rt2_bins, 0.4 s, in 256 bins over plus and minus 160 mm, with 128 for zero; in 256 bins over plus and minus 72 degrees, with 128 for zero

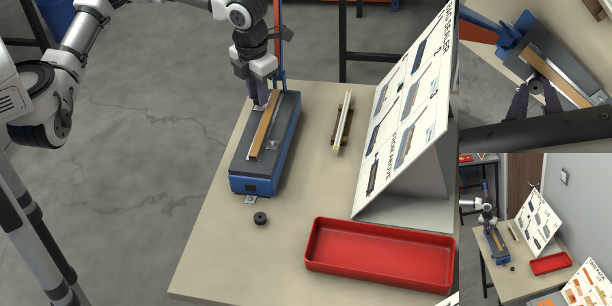R 693 -98 103, 0 0 -100, 16 -99 0, 25. Base. Camera 224 -1037 941, 27 67 -69, 86 -48 -14

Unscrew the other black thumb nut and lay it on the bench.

0 128 128 136 128 128 126 218 128 128 128
